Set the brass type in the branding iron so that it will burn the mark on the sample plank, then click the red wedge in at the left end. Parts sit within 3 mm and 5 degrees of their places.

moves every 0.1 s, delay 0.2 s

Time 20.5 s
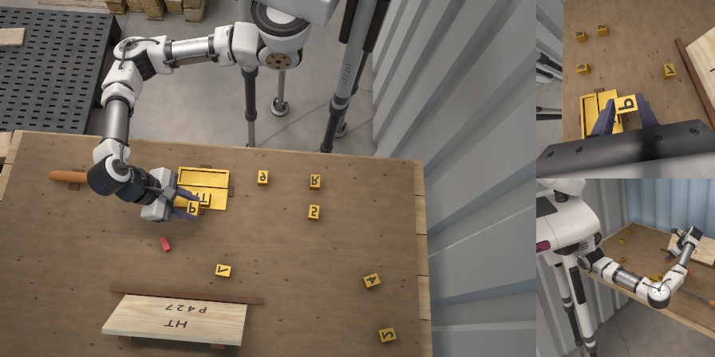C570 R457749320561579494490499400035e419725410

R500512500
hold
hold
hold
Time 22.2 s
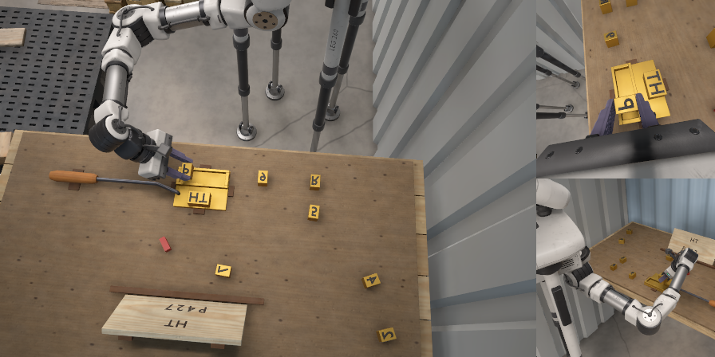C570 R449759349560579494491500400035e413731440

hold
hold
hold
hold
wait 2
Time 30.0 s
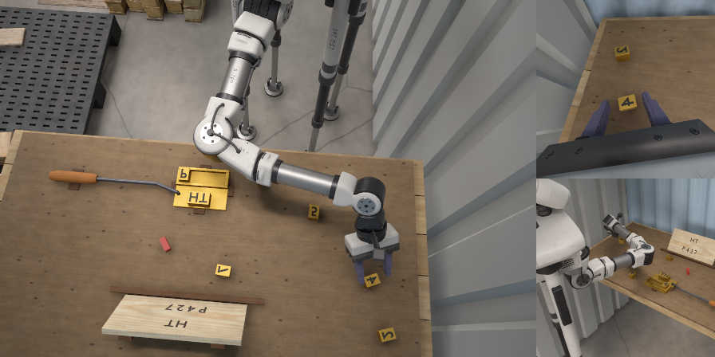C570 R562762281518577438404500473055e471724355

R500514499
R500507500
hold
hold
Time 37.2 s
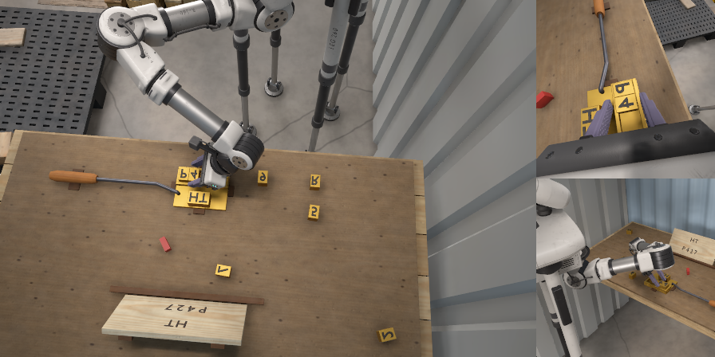C570 R450766350436577506509500600047e423686398

R503481498500499500508
R513475489500494501500
R525475478500488501500
R538484466500482501500
R547493459500477500500
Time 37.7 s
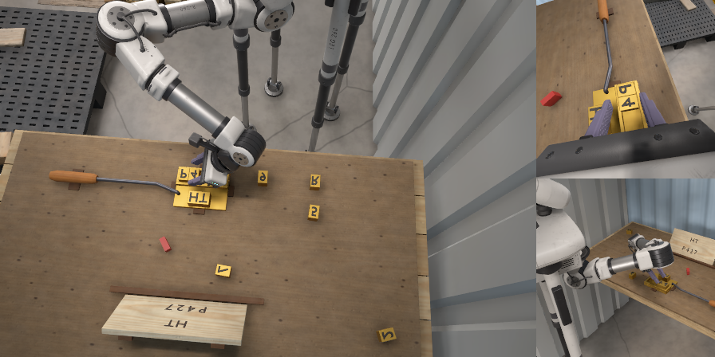C570 R452760348436577504506500600047e424683398

R552500455500475500500
R552501454500475501500
R553502454500476501500
R553502455499475500500
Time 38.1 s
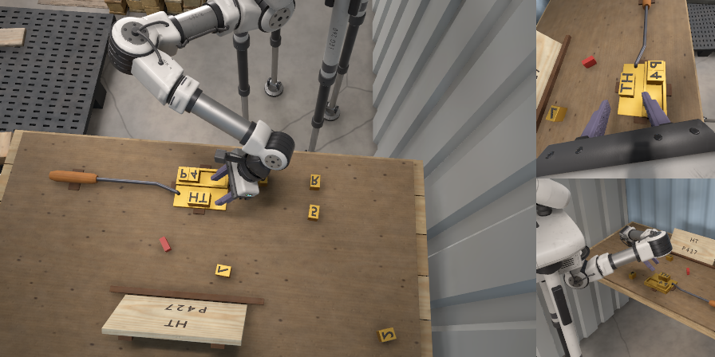C570 R467756334436576487481500598055e434681384

R553502455499475500500
R553502455499475500500
R554502455499475500500
R555502455499475500500
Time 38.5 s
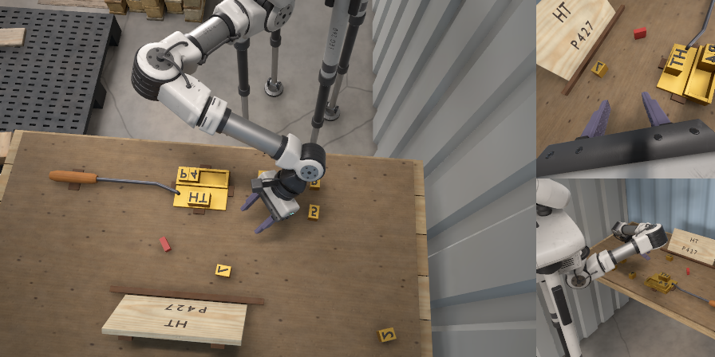C570 R491757313445575464445500583055e447683371

R555502456499475500500
R555502456499475500500
R554502456499475500500
R555502456499475500500
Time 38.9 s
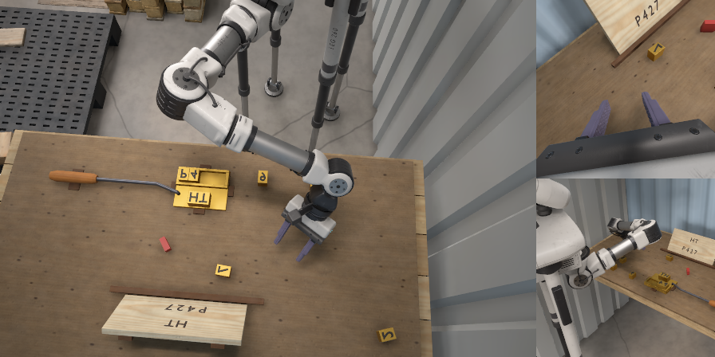C570 R514757295460575447420500559055e459686362

R555502456499475500500e528510487
R555502457499475499500e529510488
R555501457499475499500
R554502459499475499500
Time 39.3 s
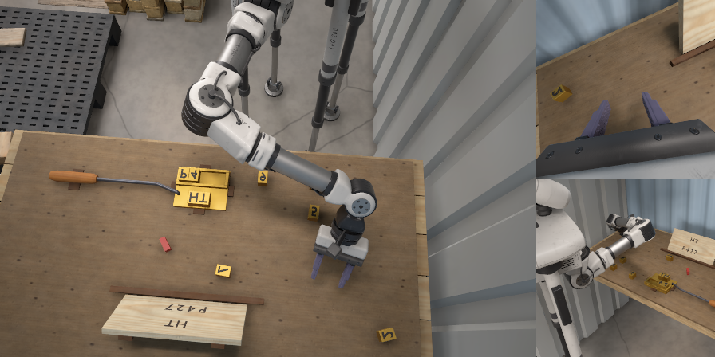C570 R536758277481574436404499528055e471690355

R549501462498477499500
R542501468498481499500
R530501477499486499500
R519501485499491499500
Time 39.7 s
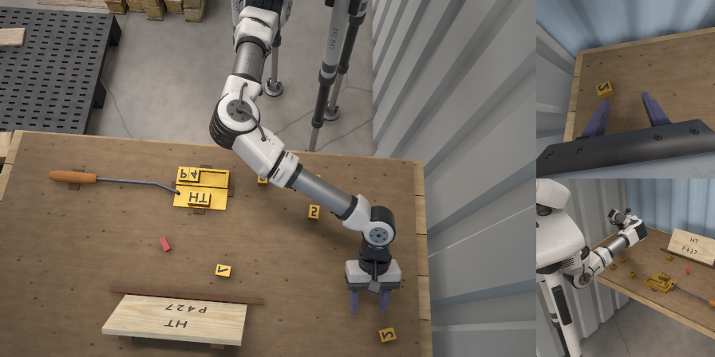C570 R558759260503574433400500494055e485696351

R509500491499495500500
R504500495499497500500
R501500498
hold
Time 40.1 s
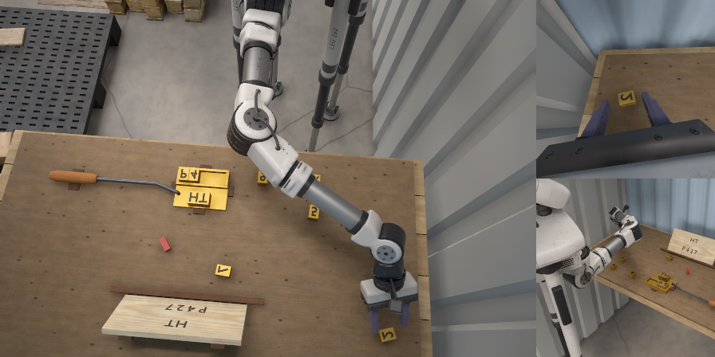C570 R568759253513573433402500480055e492700349

hold
R500503497
R501506493
R503511490
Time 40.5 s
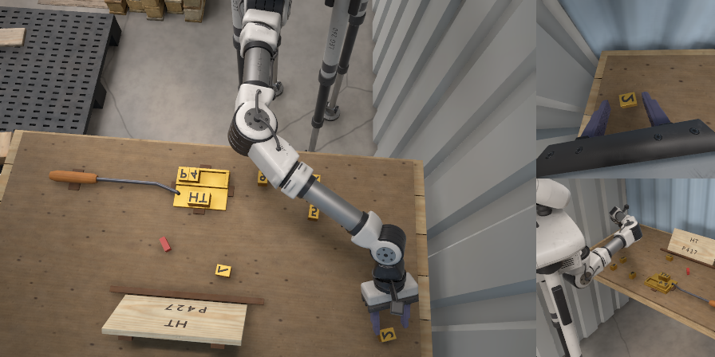C570 R568759252514573433402500479055e492701349

R503515490500499500500
R501517493
R501516496
R501514498
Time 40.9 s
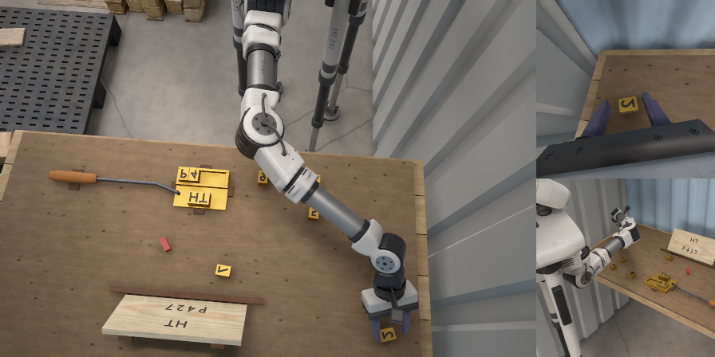C570 R569764248515573433402500478055e496704349

R500511499
R499506500
hold
hold
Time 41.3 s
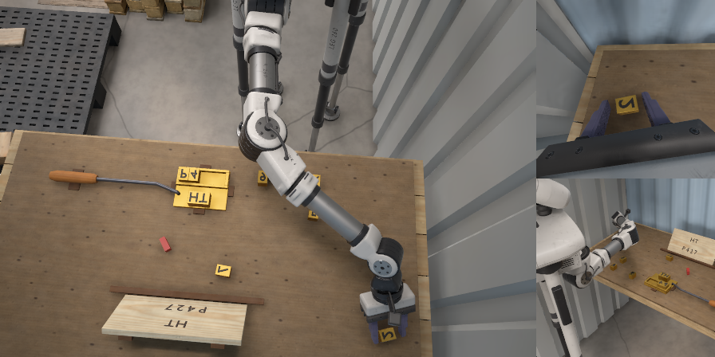C570 R569770248515573433402499478055e497708348

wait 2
R500500500500500500460
R500500500500500500460
R500500500500500500460
hold
R500500500500500500460
R500500500500500500490
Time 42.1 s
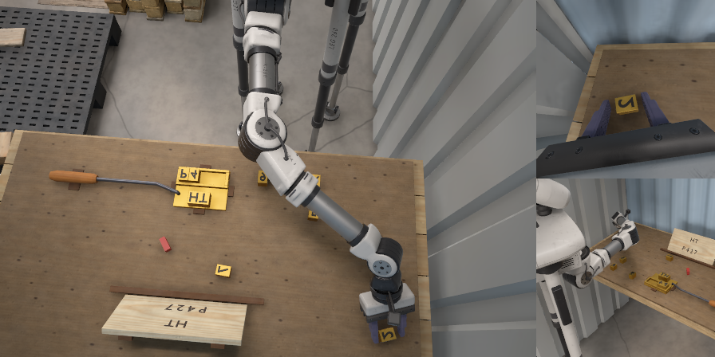C570 R569770248515573433402499478046e497708349

R500500500500500500490
R500500500500500499490
hold
hold
hold
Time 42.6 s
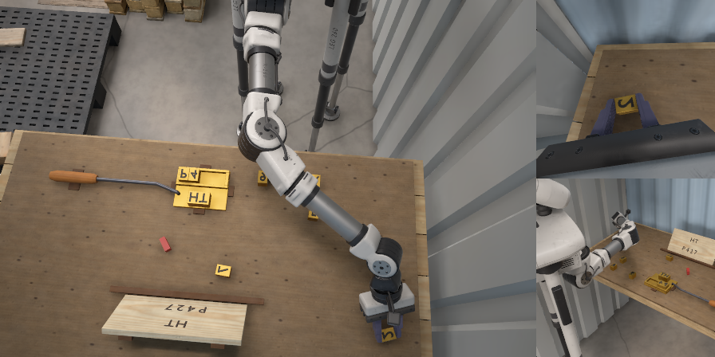C570 R569770248515573433402500478035e497708349

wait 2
R500491500
R498481502500501500500
R487472511500506500500
R474472522500512500500e474470504
R460480532500519500500
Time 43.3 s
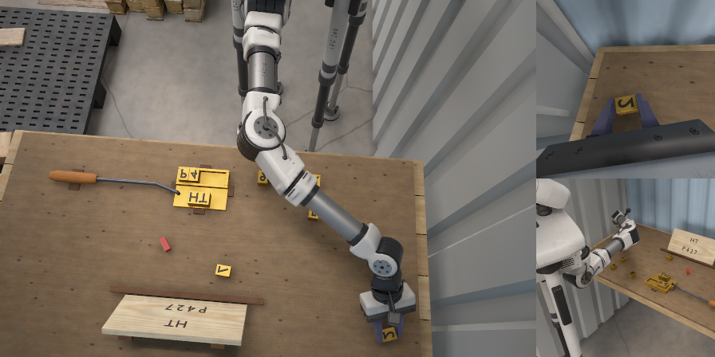C570 R569768248515573433402500478035e496706349

R450490540500523501500
R446497544501525501500
R445498545501526500500
R446499545500526500500
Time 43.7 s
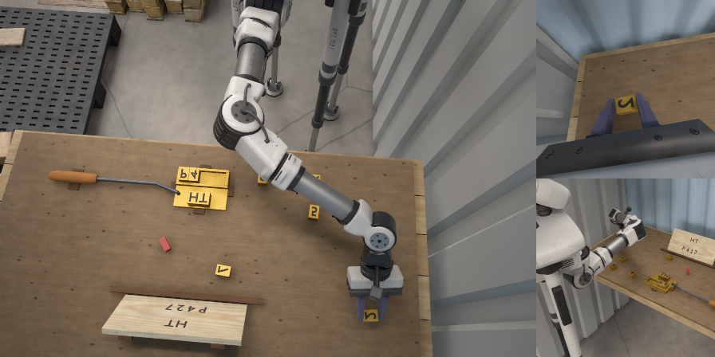C570 R554758260499573431400500502035e483695351

R445498546500526501500
R446499546500526501500e476487512
R446498546500526500500e476488513
R446499547501527500500e475490514
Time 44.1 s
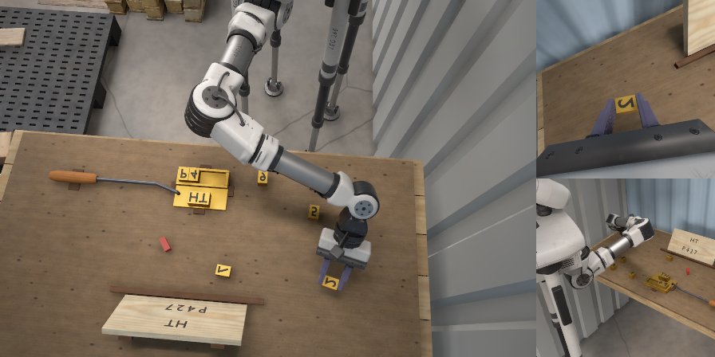C570 R535758277478573435405501532035e470689356

R446498548501527500500
R446499548500526501500
R446499548500526501500
R447499548500526501500
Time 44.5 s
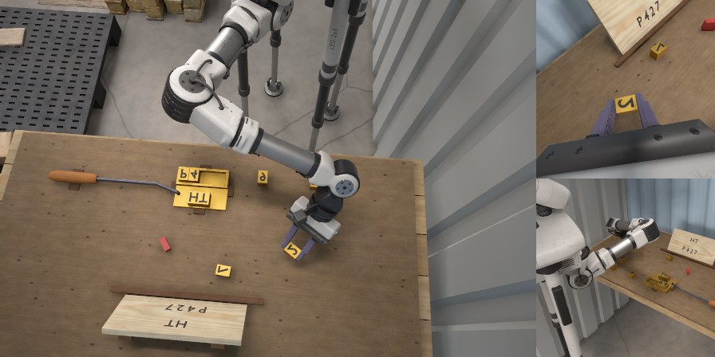C570 R510757298454573450426501568035e459685362

R448498548501526500500
R448498549501526500500
R448498549500527501500
R449499549500526501500e472490531
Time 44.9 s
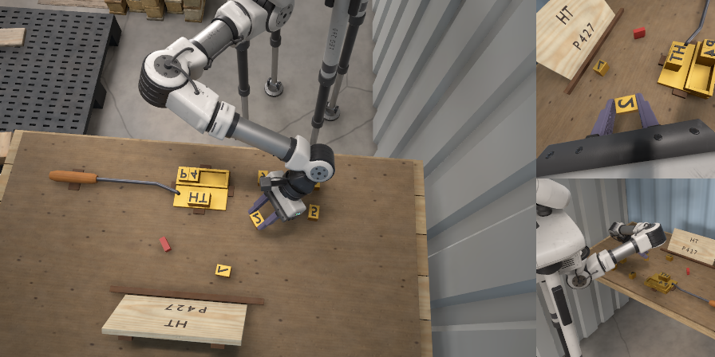C570 R489757318439573469455501589035e447684370

R451499548500525501500e478479533
R456501544501523500500e480483532
R463505537501520500500e482494527
R476510523500513500500
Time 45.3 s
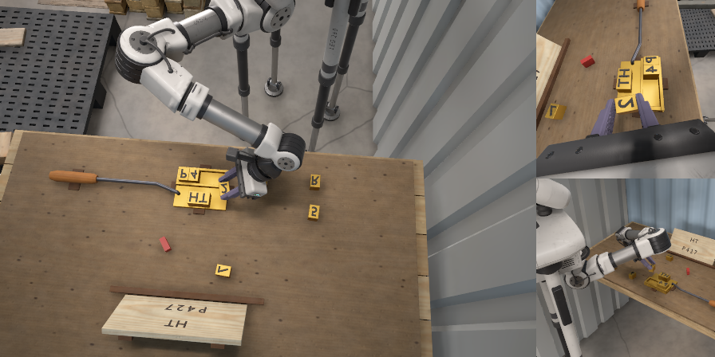C570 R469756338432573492489501599035e435680383

R489513511500506501500
R498510503
R500505501
R500501500
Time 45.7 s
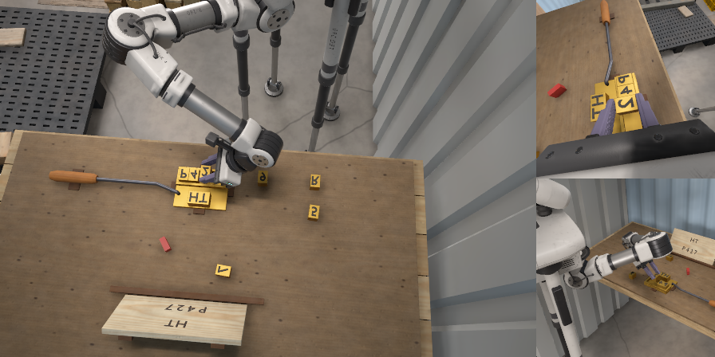C570 R458759348432573505508501600035e430679390

R500500500
hold
hold
hold
R500500500
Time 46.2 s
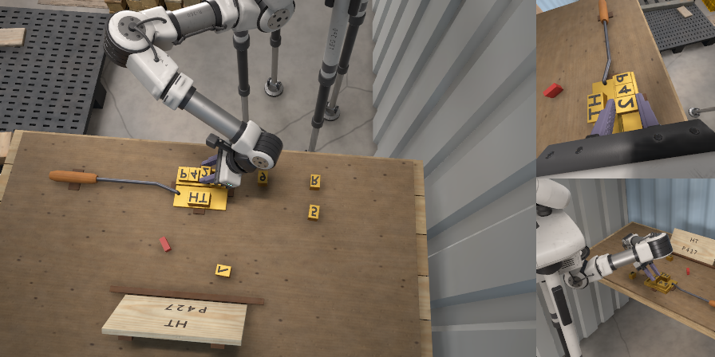C570 R458761349431573506509500600035e430680390

R498501500
R497502501
R497502501
R498503501
R499504500
R500505500
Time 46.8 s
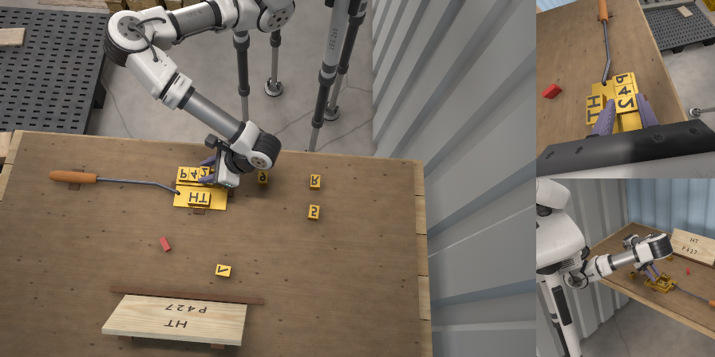C570 R457762349431573506509500600035e429680390

R500505500
R500505500
R499505500
R498504500
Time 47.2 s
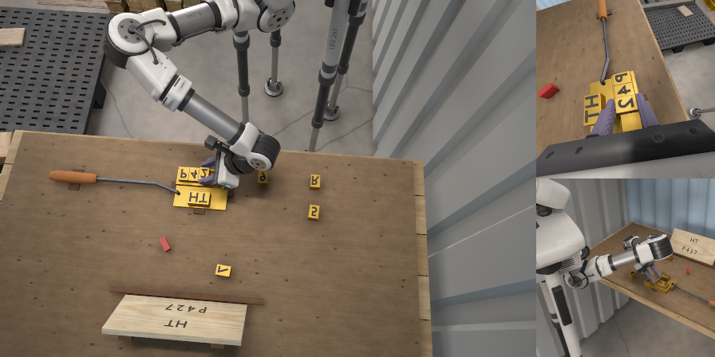C570 R457764349432573506509500600035e429682390

R498504500
R499504500
R499502500500501500500
hold
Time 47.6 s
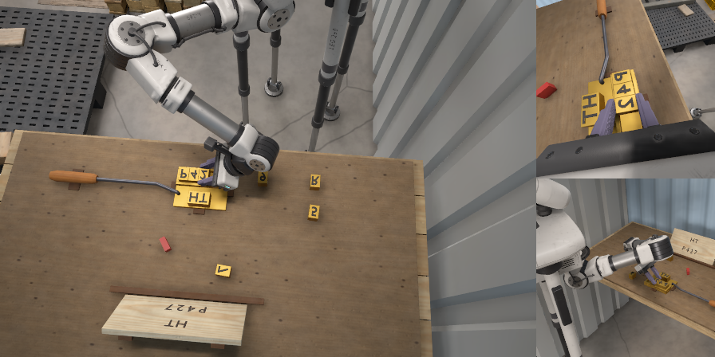C570 R456766349432573506509500600035e429683390

hold
R499501500500500500510
R500501500500500500512
R500500500
hold
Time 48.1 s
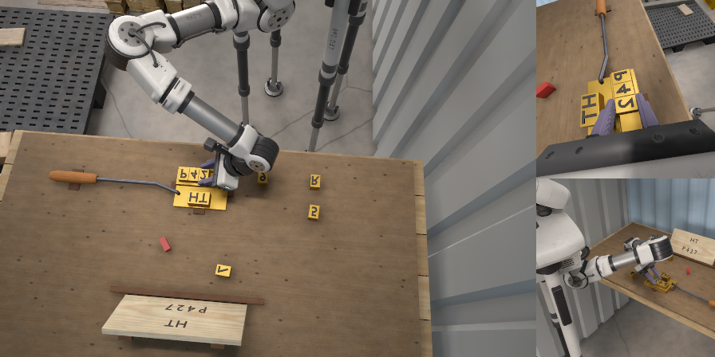C570 R456767349432573506509500600035e429683390

hold
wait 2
R500491500
R500481498500499500508
R502475488500492500500
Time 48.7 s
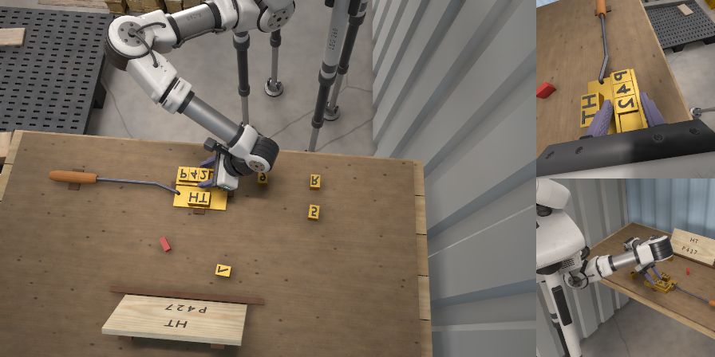C570 R456767349432573506509500600047e429683390

R505476476500484500500
R508484465500477499500
R510494459500472499500
R510501456500470499500
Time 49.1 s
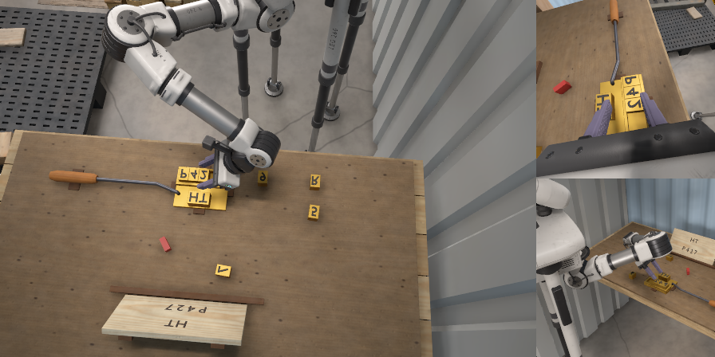C570 R457758344432573499498500600055e430677392

R511503456500470499500e493515501
R511503456501470499500e489520503
R512504456501470498500e492512504
R513503456500469499500
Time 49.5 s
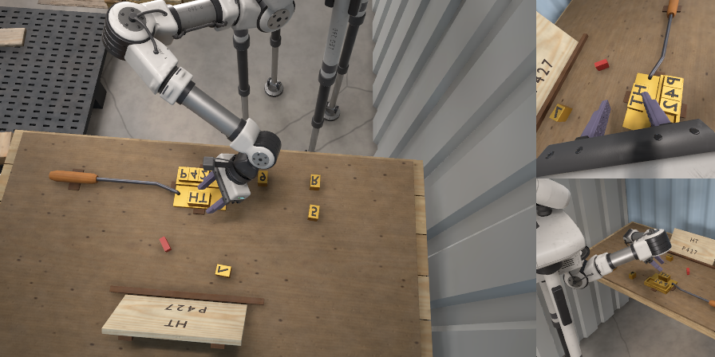C570 R461757327439574473459500591055e430677391

R513503456500469499500
R513503457500469499500
R513503458501470499500
R512503463501473499500
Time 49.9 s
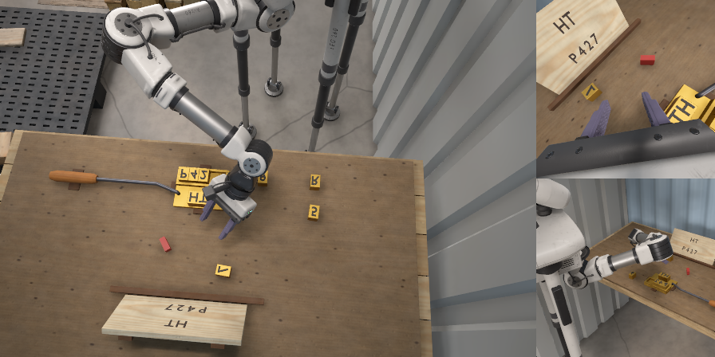C570 R466758309456575451425499566055e428681392

R511503469500477499500e499504499
R508502478500483499500
R505501485500489499500
R502501492500494499500
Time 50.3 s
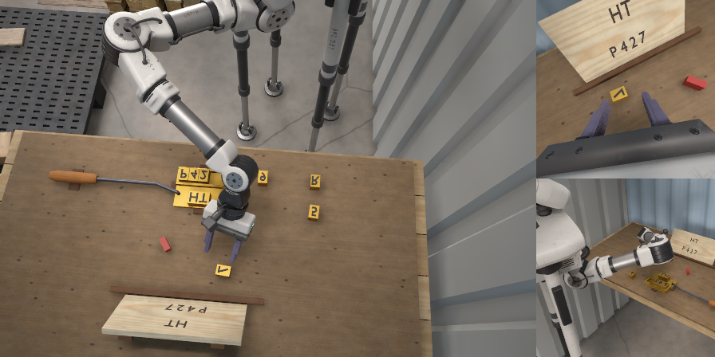C570 R471759294478576439406499533055e427684392

R501501497
R500500499500499500500
hold
hold
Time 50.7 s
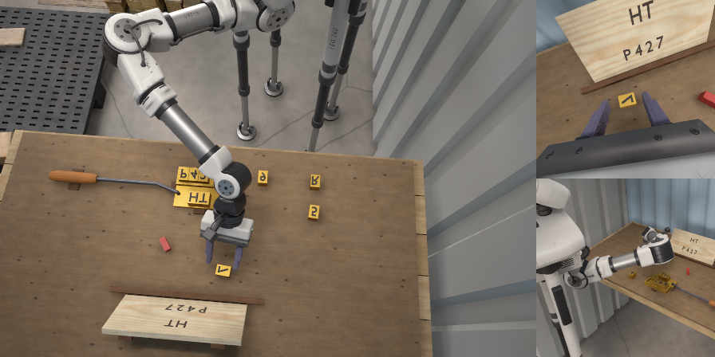C570 R472759289485577438403500523055e427684392

hold
R499505496500499500500
R499510491500497500500
R498516490500496500500
R498519493
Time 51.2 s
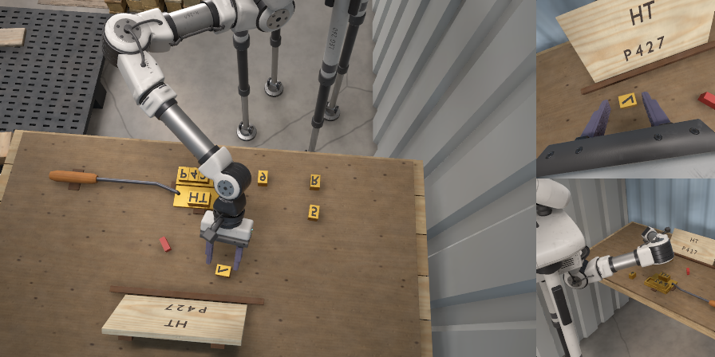C570 R472760289486577437402500522055e427685392

R499519497
R500514498
R500508499
hold
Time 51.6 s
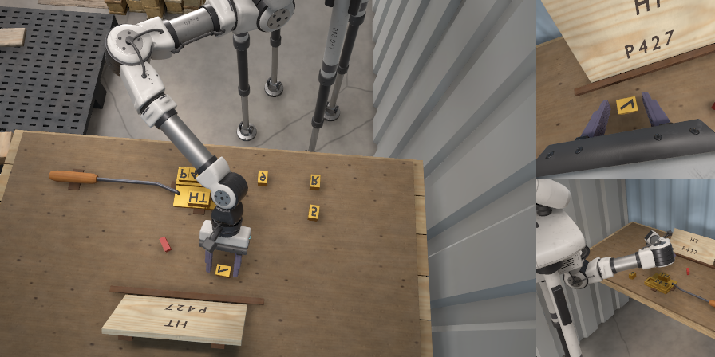C570 R471767286488577437402500518055e427690389

hold
R500500501500499500500
hold
hold
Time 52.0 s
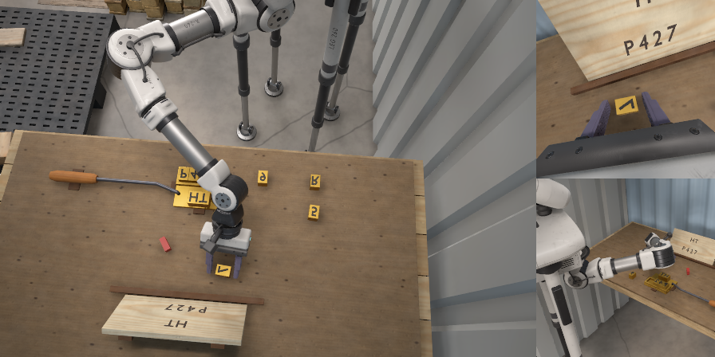C570 R471769286488577437402500518055e427692389

R500500500500500500460
R500500500500500500460
R500500500500500500460
hold
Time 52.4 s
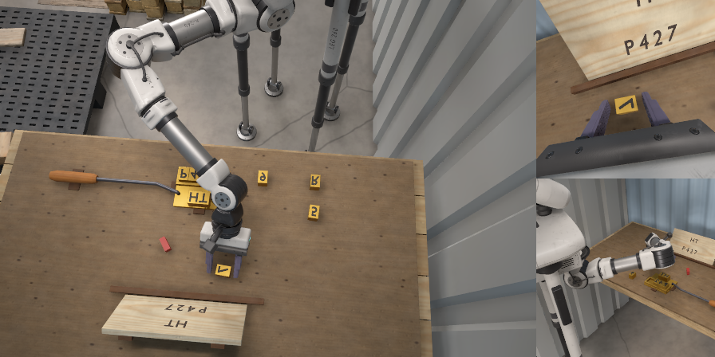C570 R471769286489577437402500518055e427692389

R500500500500500500460
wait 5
R500491500
R500481501e501485504
R500470506500495500500e498476513
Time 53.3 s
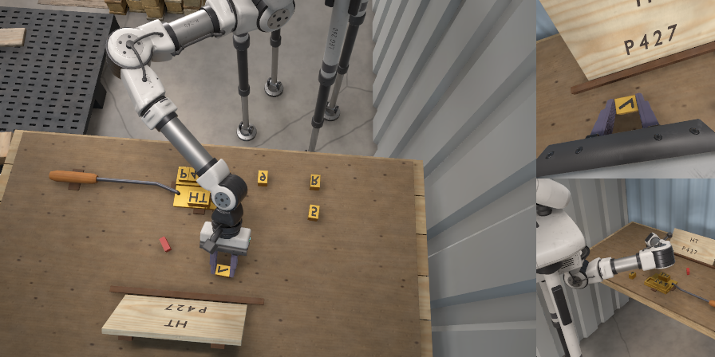C570 R471769286489577437402500518035e427692389

R500465513500489500500e494472524
R499471522500482500500e486482535
R499483530500476500500e479498543
R498494535500472500500e479502546
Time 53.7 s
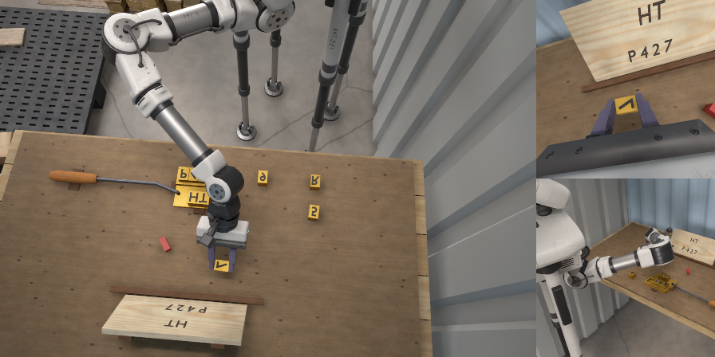C570 R471759288493577436401500511035e426683394

R499499536500471499500e483500544
R499500536500471499500e486503540
R499500536500471500500e485516538
R498500537500471500500
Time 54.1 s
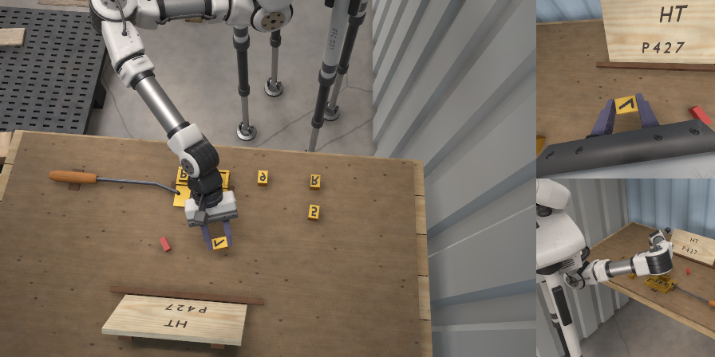C570 R471755302516577438403500474035e418682412

R498501537500471500500
R498501538500470499500
R498501539500470499500
R498500539500471499500
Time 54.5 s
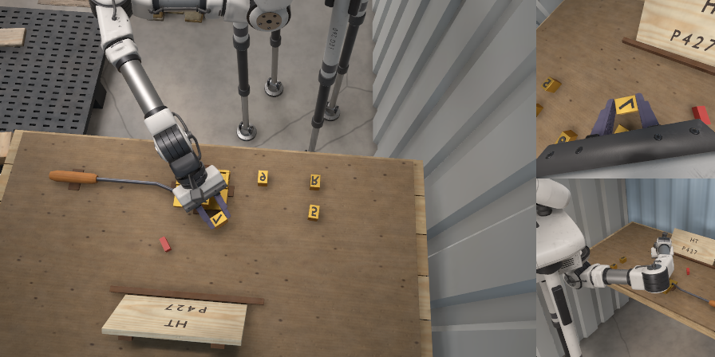C570 R470755316539577449421499439035e412692427

R498500539500471500500
R497500539501471500500
R496502538501472499500
R496505534500475499500
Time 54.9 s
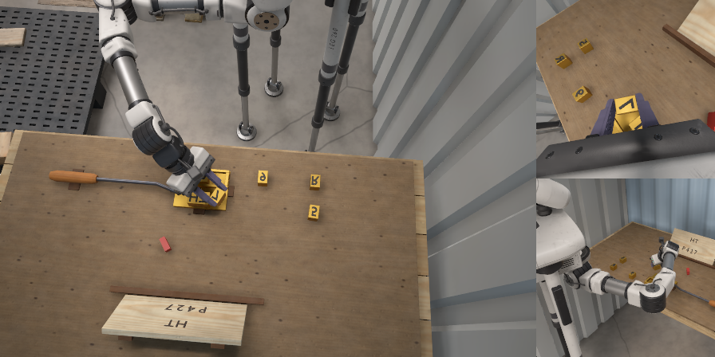C570 R469755332556577469452499412035e410705436

R497510528500479500500
R498514518501487500500
R499515508501494500500
R500510502
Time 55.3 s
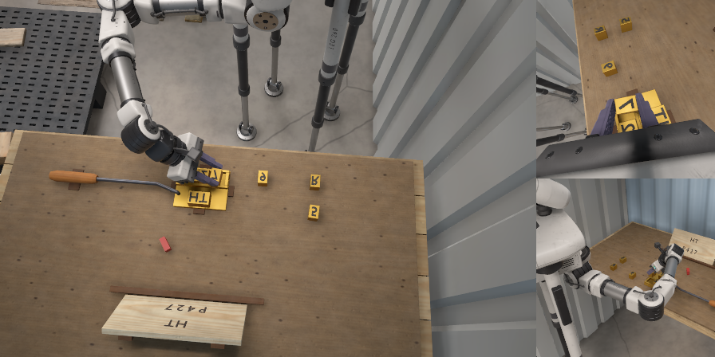C570 R468757346563577490485499401035e410711439

R500505500
hold
hold
hold
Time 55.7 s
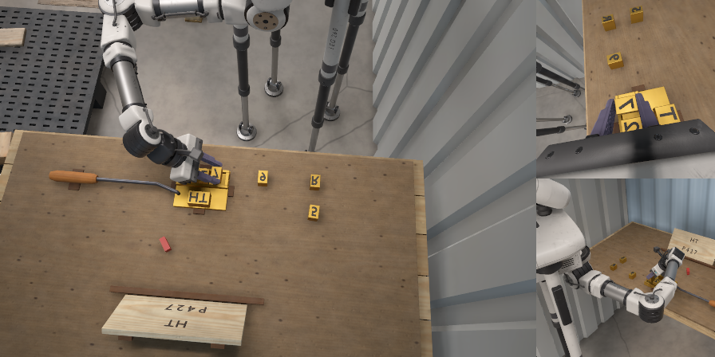C570 R468761348564577494490500400035e410714439

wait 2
R499500500
R497501500
R496502500
R496502500500499500500
R497503501
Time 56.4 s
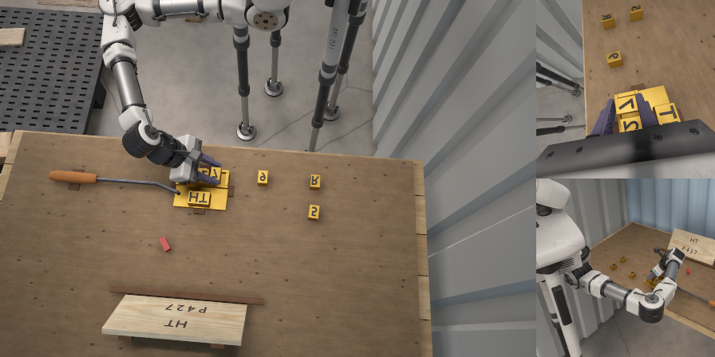C570 R467762348564577494490500400035e410714439

R498504501
R499505500
R500505500
R500505500
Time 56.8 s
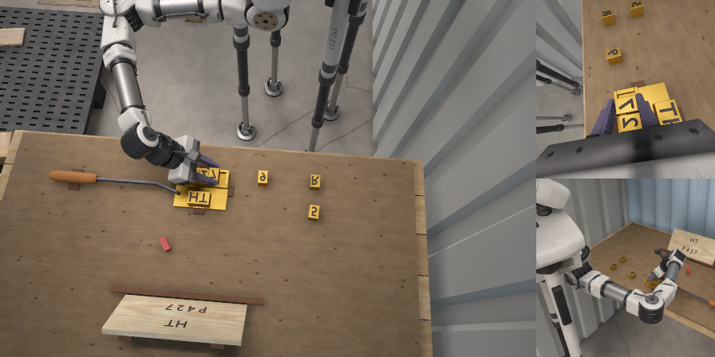C570 R466764348564577494491500400035e410715439

R498504500
R497504500
R498505500
R498504500
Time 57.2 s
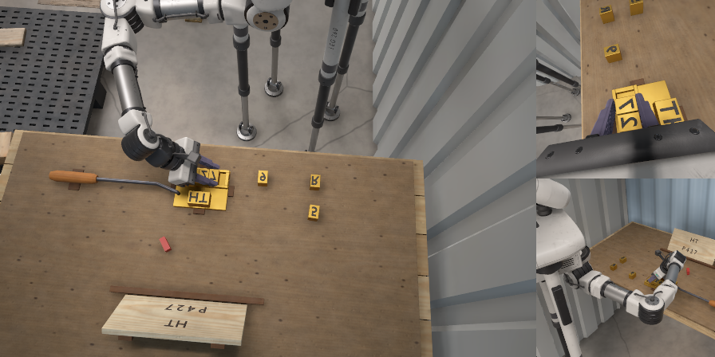C570 R466766348564577494491500400035e410716439

hold
hold
R499502500500500501510
R500501500500500501512
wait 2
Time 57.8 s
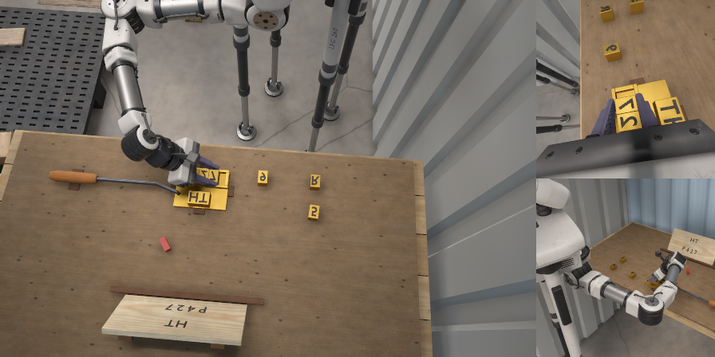C570 R466766348564576494491500400035e410717440

hold
hold
hold
R500490500
R499480499500502500508
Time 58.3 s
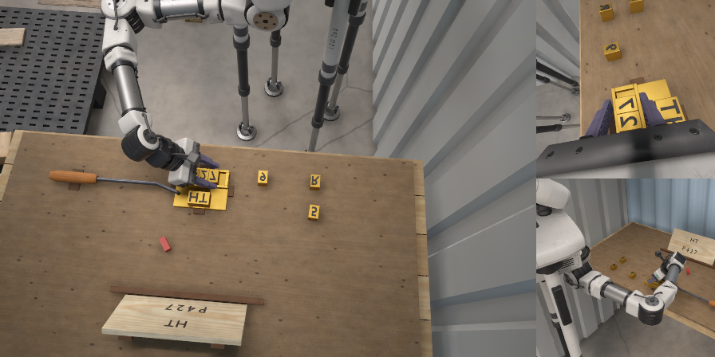C570 R466767348564577494491500400047e410717440

R497474494500509500500
R496475489500517500500
R494484483500524500500
R492494480500528500500e500484513
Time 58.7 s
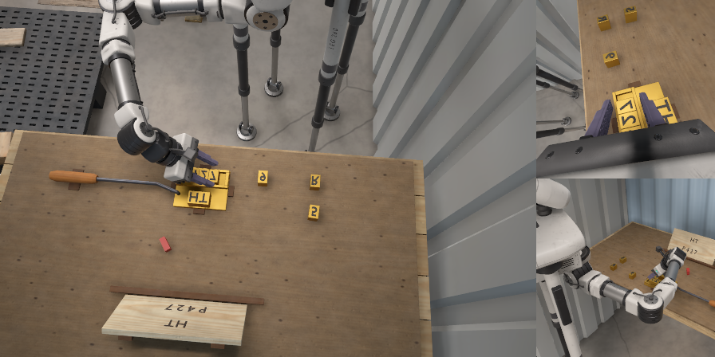C570 R465759346563577489483500401054e410713441

R490500479501530500500
R489501479500530501500
R489502480500530501500
R489502480500531501500
